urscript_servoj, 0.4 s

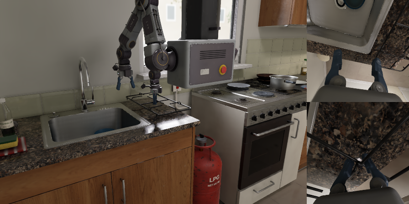R joints 109 -21 47 77 43 -28 -37, 360 55 231, 0 0 -100, 76 -65 0, 20. L joints 169 -1 -21 142 -5 -29 -18, 254 295 378, 0 0 -100, 0 -100 0, 72. Torso joints 599. Base. Camera -799 714 616, 84 -47 -28, -49 -87 -2
servoj([1.8999, -0.3711, 0.8156, 1.3368, 0.7550, -0.4832, -0.6461]) # right
rq_move(184) # right
servoj([2.9567, -0.0170, -0.3740, 2.4749, -0.0943, -0.4985, -0.3205]) # left
rq_move(0) # left
set_torso([0.599])
set_base([0.000, 0.000, 0.0000])

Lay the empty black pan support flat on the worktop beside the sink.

servoj([1.7687, -0.3860, 0.7925, 1.2479, 0.7845, -0.4216, -0.7062]) # right
rq_move(253) # right
servoj([2.9553, -0.0166, -0.3735, 2.4736, -0.0945, -0.4980, -0.3198]) # left
